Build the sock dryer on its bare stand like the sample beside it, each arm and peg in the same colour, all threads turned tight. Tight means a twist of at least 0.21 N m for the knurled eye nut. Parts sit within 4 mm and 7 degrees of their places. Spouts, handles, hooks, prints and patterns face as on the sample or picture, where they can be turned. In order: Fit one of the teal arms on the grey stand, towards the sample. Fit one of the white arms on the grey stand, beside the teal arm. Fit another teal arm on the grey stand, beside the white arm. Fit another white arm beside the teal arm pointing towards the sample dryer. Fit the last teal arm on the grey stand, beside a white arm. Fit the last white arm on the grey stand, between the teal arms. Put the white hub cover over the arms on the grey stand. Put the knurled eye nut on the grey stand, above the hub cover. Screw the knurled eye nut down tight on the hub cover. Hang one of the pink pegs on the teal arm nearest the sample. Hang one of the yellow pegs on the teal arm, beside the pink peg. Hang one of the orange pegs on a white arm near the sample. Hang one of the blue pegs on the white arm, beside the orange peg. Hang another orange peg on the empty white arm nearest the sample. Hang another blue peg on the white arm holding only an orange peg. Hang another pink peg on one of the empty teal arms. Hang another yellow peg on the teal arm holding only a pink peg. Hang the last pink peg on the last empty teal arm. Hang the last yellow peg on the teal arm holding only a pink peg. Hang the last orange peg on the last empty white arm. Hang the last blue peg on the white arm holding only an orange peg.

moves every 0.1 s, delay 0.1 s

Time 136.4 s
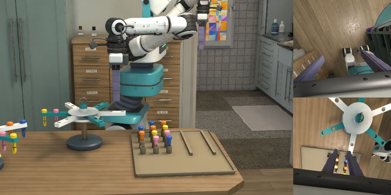C515 R473609650499600500495500600033e536544688 L572586829500600500480500402128e556533901

R546532494500499499500
R536537495500499499500
R525538497
R514532498
R506522499
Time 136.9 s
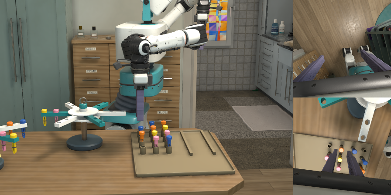C515 R493628647500600500494500600033e548555698 L572586829500600500480500402128e556533901

R501511500
hold
hold
hold
R500507499
R500514499
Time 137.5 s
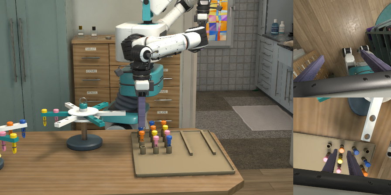C515 R493632647500600500494500600033e549557698 L572586829500600500480500402128e556533901

R500517500
R500516500
R500512500
R500508500500499500467
hold
